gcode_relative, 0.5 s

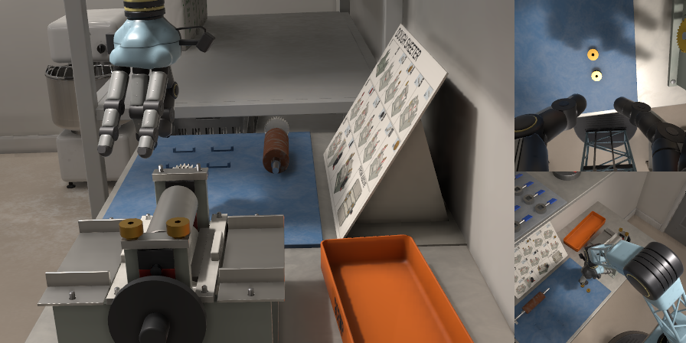R 594 0 168, 0 0 -100, -12 -99 0, 35, tips 0 -30 176, 30 122 159, 0 28 178, -30 122 159. Camera 892 -1083 503, -12 93 -35, 99 12 -4

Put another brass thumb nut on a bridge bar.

G91 G1 X-1.6 Y7.1 Z-86.6 A0.2 B0.2 C10.2 S34.8
